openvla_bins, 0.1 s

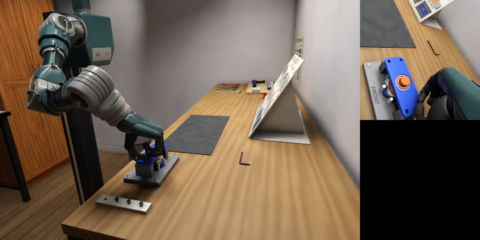R -79 102 574, 5 95 30, 93 -15 33, 0, tips 17 38 107, 19 51 108, 6 43 74, -10 40 66, -22 39 59. Base. Camera 318, -6 -95 -30

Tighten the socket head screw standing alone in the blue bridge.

128 129 129 128 128 128 1 128 130 128 128 128 128 128 128 128 128 128 128 128 128 128 128 128 128
